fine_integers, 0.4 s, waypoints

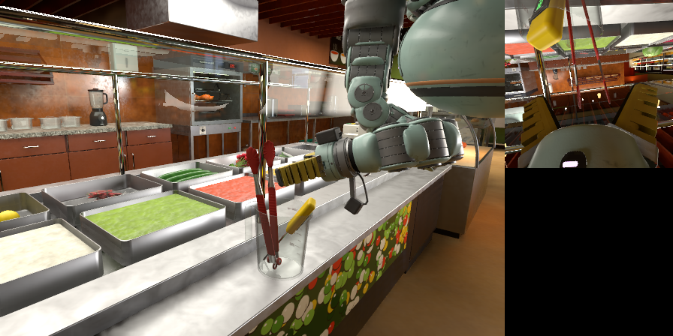R 262 283 1061, 94 13 -32, -15 99 -5, 87. Camera -64 775 1193, 64 -73 -22, -75 -66 1
26247,28335,106143,-1790,18904,564,8715

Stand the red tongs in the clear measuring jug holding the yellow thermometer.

23819,28021,107820,-1729,18881,489,8720
